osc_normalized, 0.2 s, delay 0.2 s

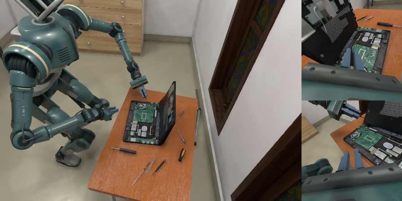R 352 -38 130, 42 77 -47, 88 -48 0, 14. L 498 122 132, 56 -68 -47, -83 -42 -38, 9. Base. Camera 686 -828 1069, -11 70 -71, 98 20 5

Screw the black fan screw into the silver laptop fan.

[0.000, 0.000, 0.000, 0.000, 0.000, 0.000, 0.74, -0.143, 0.198, -0.141, 0.212, -0.120, -0.420, 1.00, 0.000, 0.000, 0.000]
